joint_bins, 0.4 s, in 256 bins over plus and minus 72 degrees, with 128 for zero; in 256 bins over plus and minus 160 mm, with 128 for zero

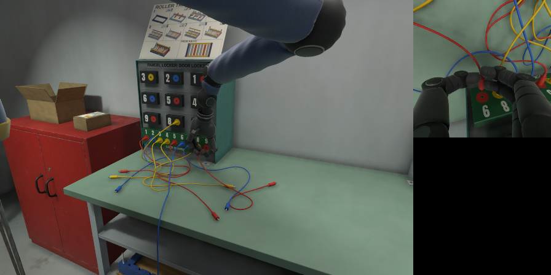R joints 75 41 -96 93 -58 -13 54, 828 -178 75, 19 21 -96, 9 97 23, 1, tips 0 -14 159, 15 5 160, -15 14 161. Torso joints 854. Base. Camera -42 -608 464, 86 40 -31, 42 -91 1

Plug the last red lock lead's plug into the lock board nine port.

129 126 128 123 128 130 122 0 128 128 128 128 128 128 128 128 128 128 128 128 128
